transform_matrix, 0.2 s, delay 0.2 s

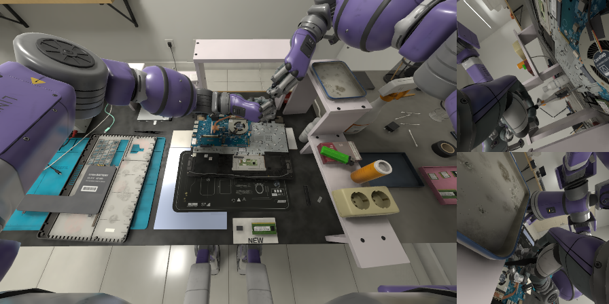R 523 -128 191, -1 54 -84, -98 14 10, 5, tips 15 37 124, 24 59 126, 6 55 125, -10 43 56. L 526 -141 136, 52 -85 -5, 85 52 -10, 0, tips 18 -39 106, 18 -57 108, 6 -43 65, -10 -42 57. Base. Head 0 63. Camera 165 0 499, 46 0 -89, 0 -100 0
right matrix: -0.176 -0.984 -0.013 0.523 -0.833 0.142 0.535 -0.128 -0.525 0.105 -0.845 0.191; gripper: 0.005; thumb: 0.015 0.037 0.124; index: 0.024 0.059 0.126; middle: 0.006 0.055 0.125; ring: -0.010 0.043 0.056
left matrix: -0.112 0.847 0.520 0.526 -0.005 0.523 -0.852 -0.141 -0.994 -0.098 -0.054 0.136; gripper: 0.000; thumb: 0.018 -0.039 0.106; index: 0.018 -0.057 0.108; middle: 0.006 -0.043 0.065; ring: -0.010 -0.042 0.057
base: 0.000 0.000 0.000
head: -0.001 1.099

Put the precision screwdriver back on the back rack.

right matrix: -0.177 -0.984 -0.012 0.523 -0.832 0.143 0.535 -0.129 -0.525 0.104 -0.845 0.190; gripper: 0.013; thumb: 0.016 0.032 0.124; index: 0.024 0.064 0.126; middle: 0.006 0.060 0.125
left matrix: -0.120 0.846 0.520 0.526 -0.013 0.522 -0.853 -0.141 -0.993 -0.110 -0.052 0.136; thumb: 0.023 -0.065 0.084; index: 0.026 -0.030 0.086; middle: 0.006 -0.044 0.063; ring: -0.010 -0.043 0.056
head: -0.002 1.097
